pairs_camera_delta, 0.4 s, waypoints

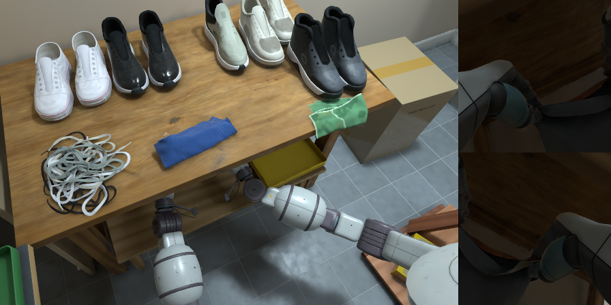R -64 -44 1204, -53 -46 71, -17 -76 -62, 0, tips 22 46 155, 31 64 155, 6 62 153. L -237 22 1157, -19 -57 80, 5 80 59, 0, tips 22 -51 154, 30 -70 155, 6 -66 155. Base. Camera 1495, 1 -56 -83

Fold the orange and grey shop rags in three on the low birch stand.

R: position x=+21 y=+52 z=-3 rotation rx=-5.7 ry=+3.2 rz=-2.3 grip=+1 thumb thumb_x=+1 thumb_y=+23 thumb_z=-8 index index_x=-2 index_y=-15 index_z=-6 middle middle_x=+1 middle_y=-3 middle_z=-2 | L: position x=+21 y=+52 z=-2 rotation rx=-6.6 ry=+1.4 rz=-0.7 thumb thumb_x=+2 thumb_y=-19 thumb_z=-7 index index_x=-1 index_y=+13 index_z=-4 middle middle_x=+1 middle_y=+6 middle_z=-3 | base forward=+0 left=+0 turn_left=+0.0
